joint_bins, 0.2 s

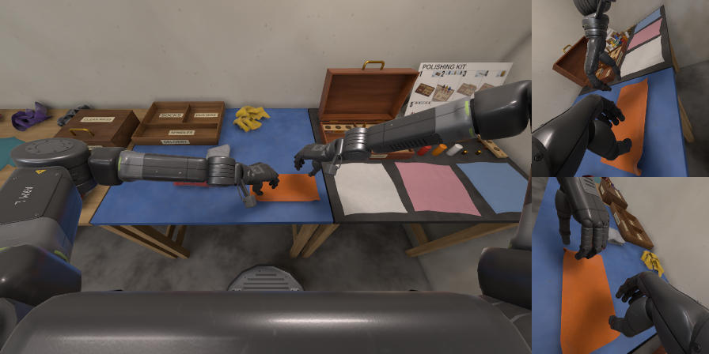R joints 111 36 -147 104 73 -5 29, 470 -146 97, 3 4 -100, 62 78 5, 34, tips 15 22 124, 21 71 125, 4 71 125, -13 71 121, -27 74 109. L joints 76 36 -104 115 39 -39 46, 393 -3 90, 7 -11 -99, -55 82 -13, 34, tips 15 -22 124, 21 -71 125, 4 -71 125, -13 -71 121, -28 -73 109. Torso joints 362. Base. Head 0 54. Camera 69 1 624, 57 0 -82, 0 -100 0

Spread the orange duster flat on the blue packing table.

119 132 143 122 190 117 54 89 128 128 128 128 128 128 128 128 128 128 128 128 128 128 128 133 125 123 124 138 135 118 91 128 128 128 128 128 128 128 128 128 128 128 128 128 128 128 128 128 128 128 128 128
